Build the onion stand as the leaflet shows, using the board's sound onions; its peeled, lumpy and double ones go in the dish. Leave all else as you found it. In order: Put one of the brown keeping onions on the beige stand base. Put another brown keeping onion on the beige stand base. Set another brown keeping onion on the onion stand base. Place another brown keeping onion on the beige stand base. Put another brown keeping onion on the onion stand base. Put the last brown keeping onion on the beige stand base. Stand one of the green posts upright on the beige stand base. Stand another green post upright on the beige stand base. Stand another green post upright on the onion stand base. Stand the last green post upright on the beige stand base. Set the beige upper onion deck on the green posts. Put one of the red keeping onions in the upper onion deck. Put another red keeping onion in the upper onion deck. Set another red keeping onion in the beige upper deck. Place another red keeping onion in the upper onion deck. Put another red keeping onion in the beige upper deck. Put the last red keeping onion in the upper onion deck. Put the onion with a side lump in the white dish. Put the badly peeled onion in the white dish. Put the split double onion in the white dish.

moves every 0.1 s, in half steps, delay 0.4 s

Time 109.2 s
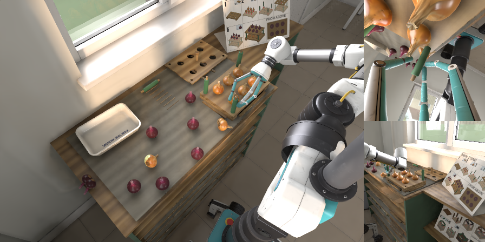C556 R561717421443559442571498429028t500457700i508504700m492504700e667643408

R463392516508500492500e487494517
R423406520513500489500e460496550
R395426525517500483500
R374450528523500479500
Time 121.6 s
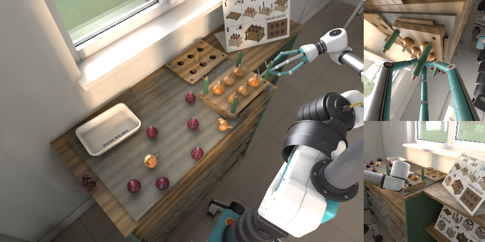C556 R605710465413546483519500402013t500474702i507502700m495503700e677662387

R508506500496500502500
R508506502
R504508500
R498508498
R492508496
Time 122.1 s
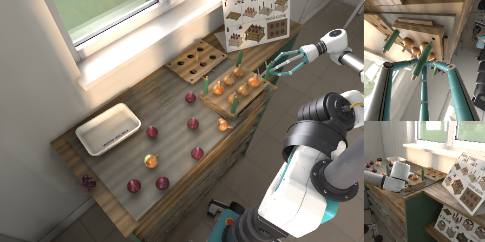C556 R606710465412545482519499402013t500474702i507502700m495503700e677662388

R490508494
R492508496
R496510496
R498510498
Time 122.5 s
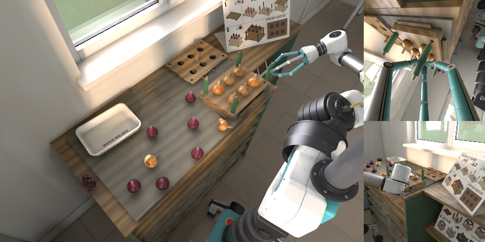C556 R606712465412544482519498402013t500474702i507502700m495503700e676663389

R498512498
R498496498
Rt500509497i500502500m502500498
Rt500512497i500503500
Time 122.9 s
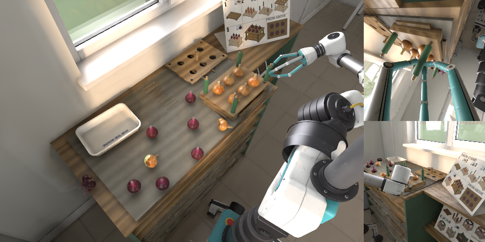C556 R606714465412544482519498402013t500474702i506502700m494503700e676663389

Rt500514496i499503499m503500497
Rt500515496i499499498m503494497
Ri499494498m504489497
R498496498t500513496i499489498m505486497
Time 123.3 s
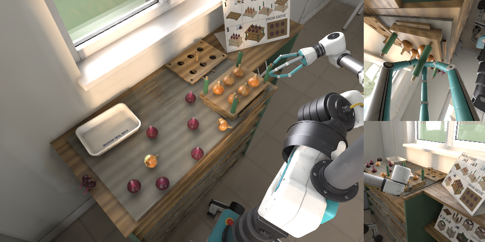C556 R606714465412544482519498402015t500477700i506506700m494507700e676663389

R500488498
R502482498
R506476500t500502499i498494500m500491500
R508478502t500504499i497492500m500488500
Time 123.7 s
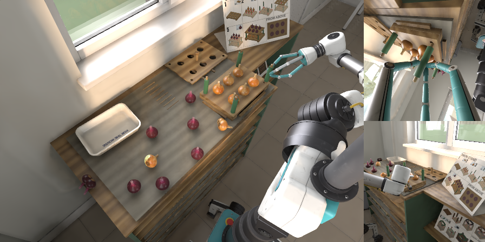C556 R606714465412544482519498402014t500479700i506507699m494509699e676663389

R506484502t500507498i498490500m502487499
Rt500512497i498490499m504487497
Rt500514497m505487496
Rt500515496i499493497m504488496
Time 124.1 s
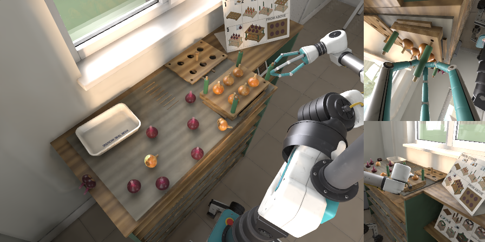C556 R607710466412545482519498402014t500475700i505504700m493505701e676662389

hold
hold
hold
hold
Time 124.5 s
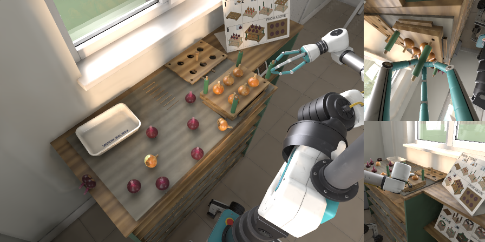C556 R607710466412544482519498402013t500474701i505502701m493503701e676661389

hold
R498498498498500500500
R498500498496500500500
R498504500494500498500
R498508500494500498500
R498508498494500498500
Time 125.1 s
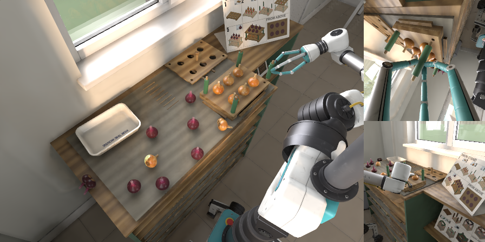C556 R607710466412544482519498402013t500474700i506502700m494503701e676661389

R496508496
R492508496
R490508496
R490508496
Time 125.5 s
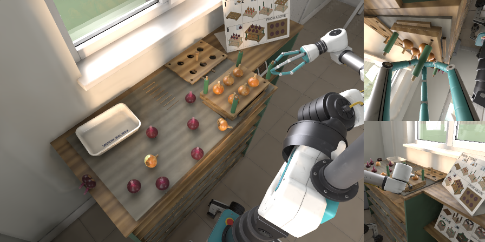C556 R607712466413545480519494402013t500474700i506502700m494503701e676661391

R492508496
R496510496
R500510498
R498496498
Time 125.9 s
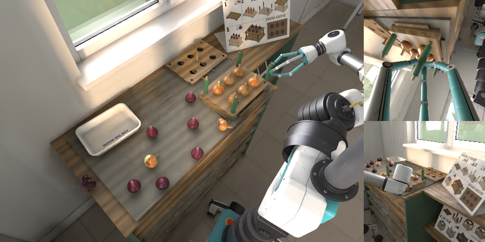C556 R606713466413545480519493402013t500474700i506502700m494503701e675662391

R500496498
hold
hold
hold
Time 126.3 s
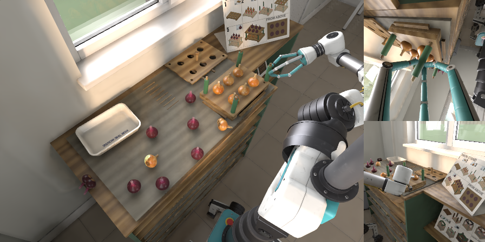C556 R606714466413544480519494402013t500475700i505503699m493503701e675662391

hold
hold
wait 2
R498500498
R498504498
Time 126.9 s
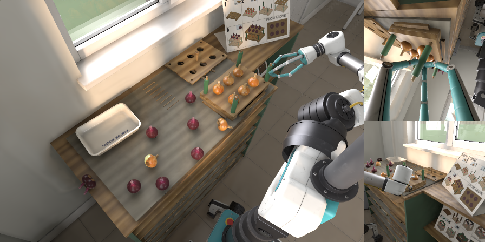C556 R606714466413545480519494402013t500475700i505503700m493503701e675662391

R498506498
R500510498
R498496498
hold
R498492498
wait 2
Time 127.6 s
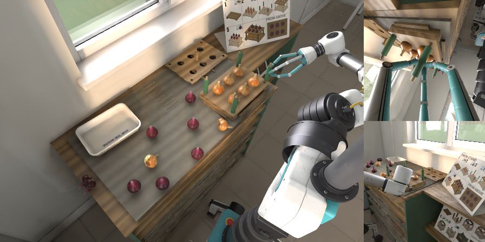C556 R606715466413544480519494402012t500475700i505502699m493503701e675662391

hold
R498490498
R500482498
R504478498
R508478500
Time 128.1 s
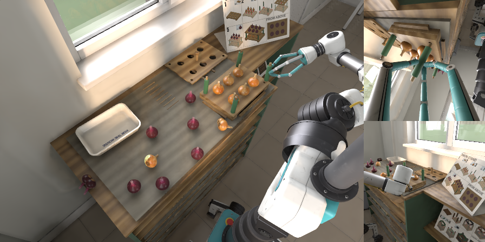C556 R606714466413545480519493402012t500475700i505502699m493503701e675661391

hold
hold
R498496498
hold
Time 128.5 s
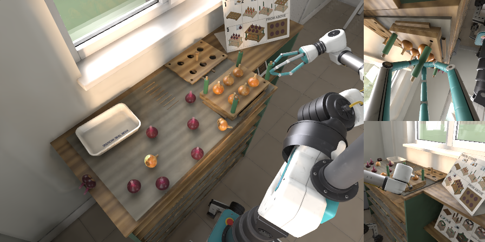C556 R607711466413545480519493402012t500475700i505502699m493503701e676660391

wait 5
R498498498502500500500
R498502498504500498500
R500504498506500496500
R500508496
R498508496
R494510496502500498500
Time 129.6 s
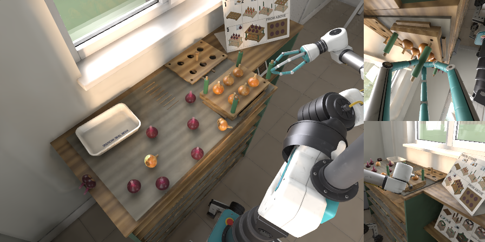C556 R608711466413545480519494402012t500475700i505502699m493503701e676660391

R492508496
R490508494
R492508494
R496510496
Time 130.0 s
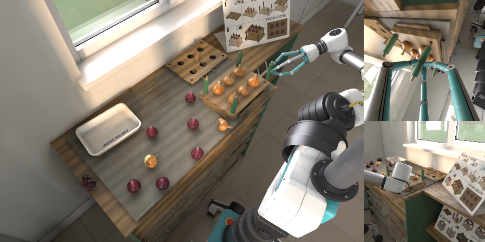C556 R608712466413546481519496402012t500475700i505502699m493503701e676660390

R498510498
R500512498
R498496498
hold
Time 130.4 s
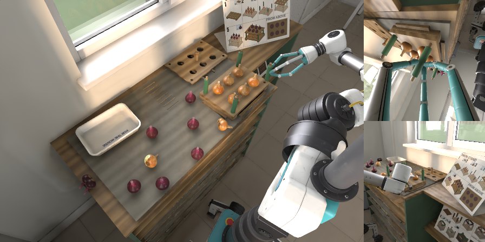C556 R607714466414547482519497402012t500475700i505502699m493503701e676661390

Rt500494502i500507501m500509501
hold
hold
hold
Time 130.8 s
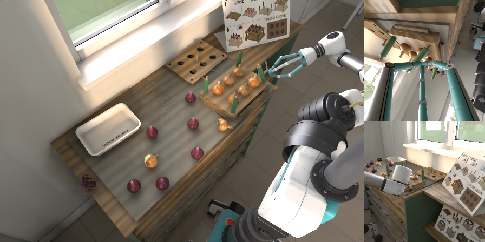C556 R607715466414547482519497402006t500486697i506496698m495495699e676661390

hold
hold
hold
Rt500490501i501501500m498501500
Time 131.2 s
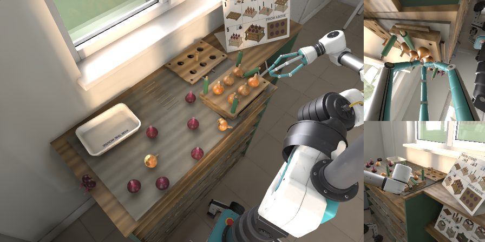C556 R607714466414547482519497402009t500480699i506503699m494503700e676660390

hold
Rt500491500i501501500
Rt500491500
Rt500491500
Rt500490500
Rt500493500
hold
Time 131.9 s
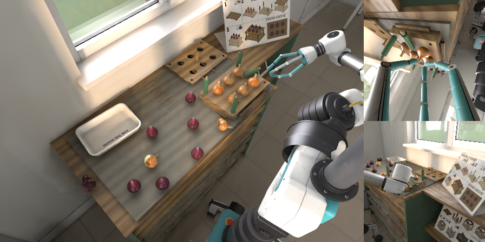C556 R607714466414547482519497402019t500470700i507504699m492504700e676660390

hold
hold
R496498504496504500500
R492498510492508498500
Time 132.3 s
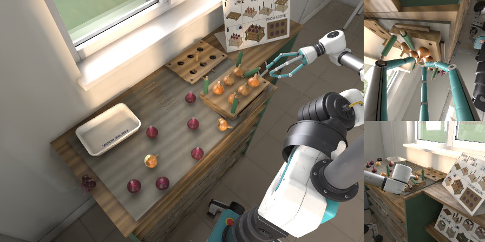C556 R607714466414547482519497402027t500458700i507504699m492504700e676660390

R489500513486514495500
R487500513480520493500
R487498511474526491500
R487498511471530489500
R490498510469532488500
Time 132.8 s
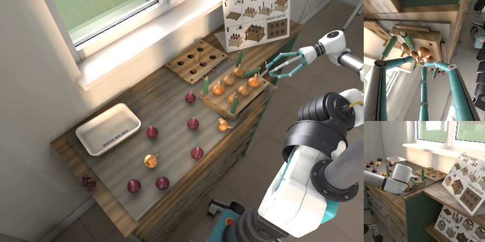C556 R606715467414547483516494402027t500458700i507504699m492504700e676660391

R490498508467532488500
R492496508468534490500
R492496508468534490500e504486500
R492498506469534488500e504486500
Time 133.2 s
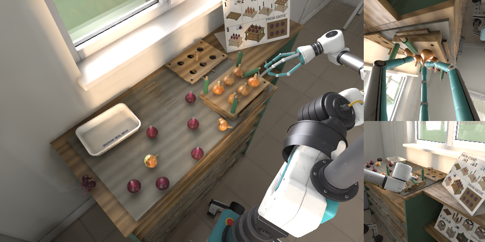C556 R604715470414550488500478402027t500458700i507504699m492504700e677657390

R492498506469532488500e502482504
R490498506469532488500
R490496506468532490500
R492496506468532490500
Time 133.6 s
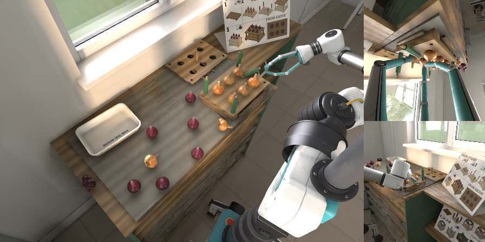C556 R603715472416554495480460411027t500458700i507504699m492504700e679653388

R492496506467532488500
R492498506467532488500
R490496506469532488500
R490496506469532488500
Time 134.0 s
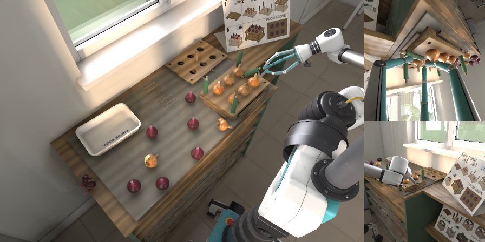C556 R602716474419559500460446426027t500458700i507504699m492504700e680648388

R492496506469532488500
R492496506469534488500
R492496508468534490500
R490496506468532490500e485474527
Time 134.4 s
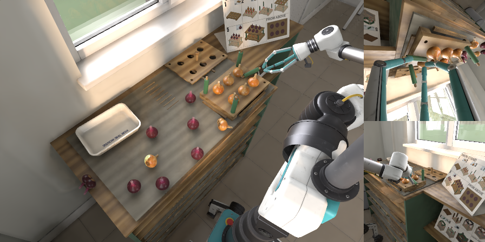C556 R601716475424565503444437447027t500458700i507504699m492504700e680641389

R492498508468532490500e483476529
R492498508469532488500e480474531
R492496508469532488500e480476531
R490496508467532488500
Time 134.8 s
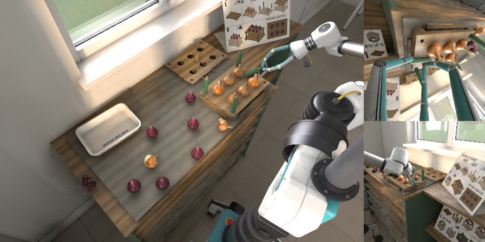C556 R600716477429571505431433472027t500458700i507504699m492504700e678634392

R490496508467532488500
R492498508469532488500
R492498508469532488500
R492498508469532488500
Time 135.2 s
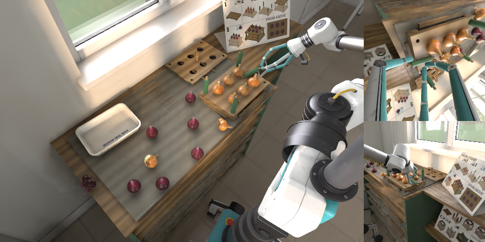C556 R599716479435576504424435499027t500458700i507504699m492504700e676629396

R492498510469532488500
R490498510468532490500
R492496510468534490500
R492496510468534490500
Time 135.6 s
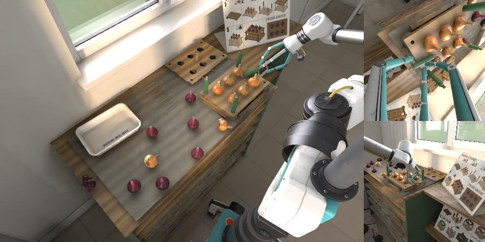C556 R598717480441581501422443527027t500458700i507504699m492504700e672624401

R492496510469532488500
R489498511469532488500
R489500511467532488500
R489500513467532488500
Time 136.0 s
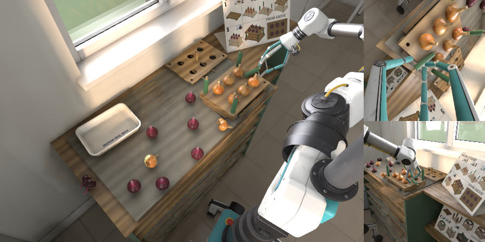C556 R597717482446584496427455552027t500458700i507504699m492504700e667622407

R489500515469532488500
R487500517470530491500
R485504519474528491500
R483508517482520493500
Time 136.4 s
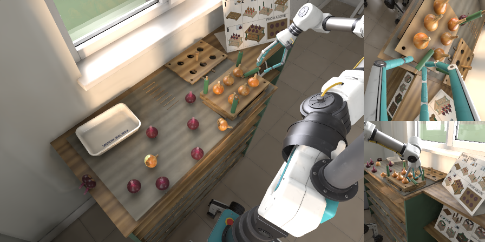C556 R596717484450586489437473572027t500458700i507504699m492504700e662622413

R481510515490510496500
R486508507
hold
hold
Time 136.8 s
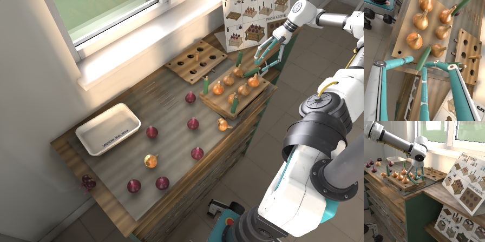C556 R594718487453586482450490586027t500458700i507504699m492504700e656626419

hold
hold
hold
hold
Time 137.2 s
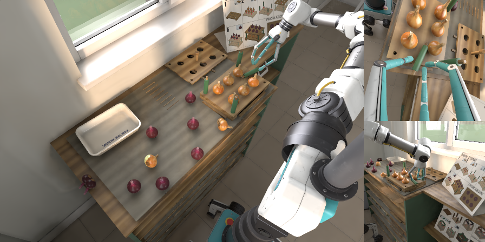C556 R592720489454587481452493587027t500458700i507504699m492504700e654628420

hold
hold
R502496498
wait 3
R500506496500498500500
R498516496500496500500
R492532496500494500500
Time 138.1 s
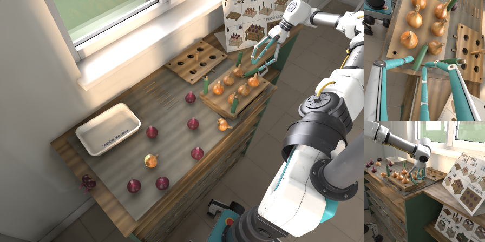C556 R592720489454587481452493587027t500458700i507504699m492504700e654628420

R484542495500494500500
R482540491
R486530491500498500500
R492514492
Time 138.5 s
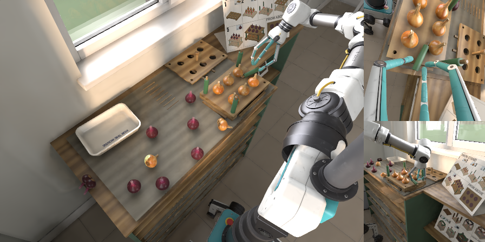C556 R591723489454586480450493586027t500458700i507504699m492504700e653629421

hold
hold
hold
hold
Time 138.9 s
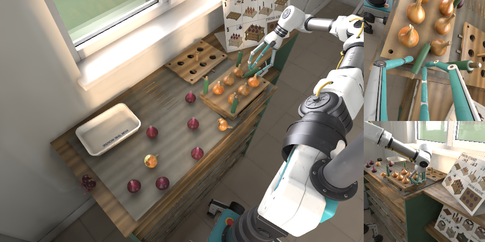C556 R589729488454586479448493585027t500458700i507504699m492504700e651631423

Rt500510500i498499500m502499500
hold
Rt500510500
Rt500510500
Rt500510500
Rt500510500
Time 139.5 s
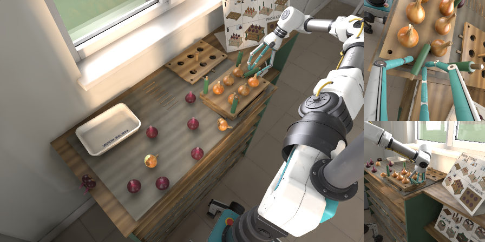C556 R589729488454586479448493585022t500463700i506504699m493504700e651631423

Rt500511498m501498499
Rt500513497i499498499m502495498
Rt500515496i499496499m502492498
Ri498493498m502489497
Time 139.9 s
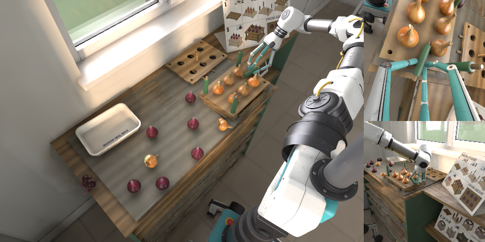C556 R589729488454586479448493585015t500473701i506504700m494505700e651631423

Rt500515496i497491498m503487497
Ri496489497m504486496
hold
R500496496
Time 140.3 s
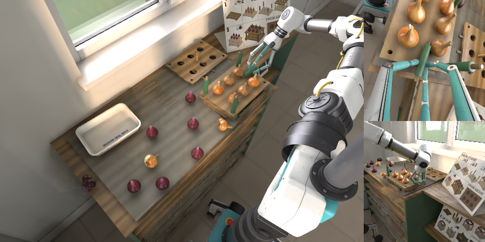C556 R589729488454586479448493585014t500477700i506506700m494507700e651631423

R502492494t500506499i499499500m500497500
R506486492t500509498i498498499m500495499
R508476490t500513497i498497499m500492499
R508466490t500514496i497494498m501489498e508502494
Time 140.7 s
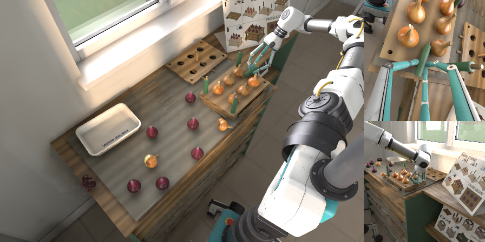C556 R589729488454586479448493585014t500476700i506504700m494506700e651631423

R504446492506494502500t500515496i498492498m503487497e515494487
R502432494512488503500i498490498m505485496
R500432492520478505500
R500440492526472507500
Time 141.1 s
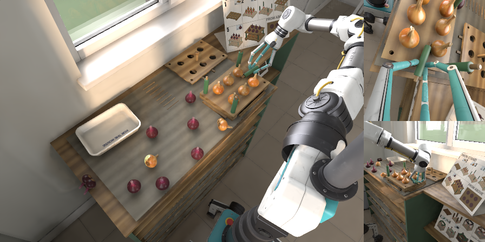C556 R590726487454586479448493585014t500477700i505506700m493506701e653630422

R502452492530468509500
R502458492532466510500
R504464492532466510500
R502468490532464510500
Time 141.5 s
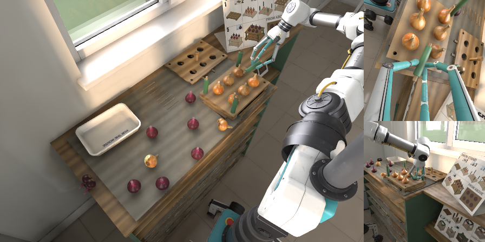C556 R590717487454587482442486580014t500476700i505504700m492505701e657626418

R504472490532466510500
R505474488532466510500
R504474490534466510500
R507474488534466510500
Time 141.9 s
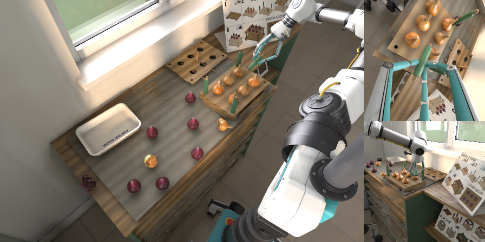C556 R591710486452587489428468562014t500476700i505504700m492505701e661622413

R507476488532466510500e523512475
R507478486532466510500
R507480488532466510500
R507480486532466510500
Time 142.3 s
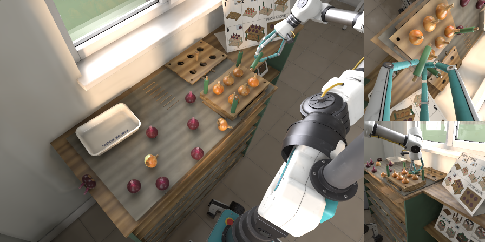C556 R591706485449586496420454539014t500476700i505504700m492505701e666621407

R507480486532466510500
R509482484534466510500
R509484484534466510500
R511484485534466510500
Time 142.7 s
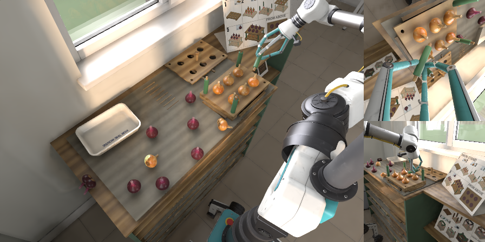C556 R592702484444583501418444512014t500476700i505504700m492505701e671622402

R509486482532466510500
R511488483532466510500e517536479
R511490481532466510500e517538477
R511490483532466510500e515544481
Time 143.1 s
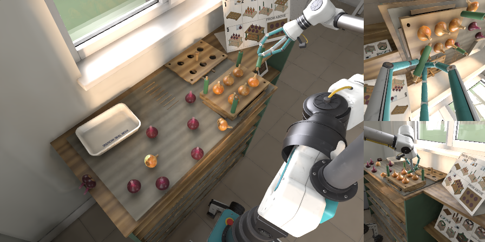C556 R594699482438578506423440480014t500476700i505504700m492505701e675625396

R513492483532466508500
R511494483532466508500
R513496481534466510500
R513498479534466510500
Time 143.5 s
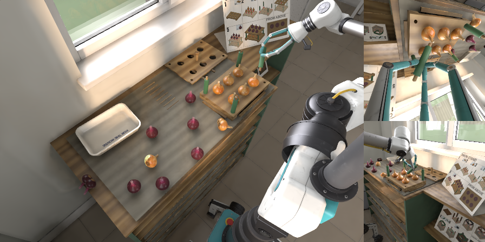C556 R595697480433574507431442456014t500476700i505504700m493505701e679630391

R513498479534466510500
R513500481532466510500
R513500481532466510500
R513502481532466510500
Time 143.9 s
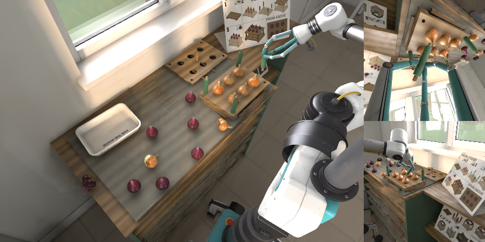C556 R597696477428569506446449433014t500476700i505504700m492505701e681637387

R515504479532466508500
R513506477532466508500e496546500
R513508477532464508500e494546498
R515512477534464510500e494544500
